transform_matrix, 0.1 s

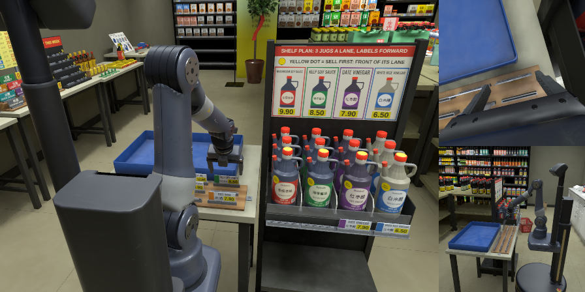R 446 -80 86, 37 -1 -93, -1 -100 0, 100. Base. Camera -480 -220 642, 89 16 -44, 16 -99 -2
matrix: 0.928 -0.007 0.372 0.446 -0.005 -1.000 -0.005 -0.080 0.372 0.003 -0.928 0.086; gripper: 0.100
base: 0.000 0.000 0.000

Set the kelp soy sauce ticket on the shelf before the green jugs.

matrix: 0.928 -0.007 0.373 0.447 -0.006 -1.000 -0.005 -0.080 0.373 0.003 -0.928 0.083
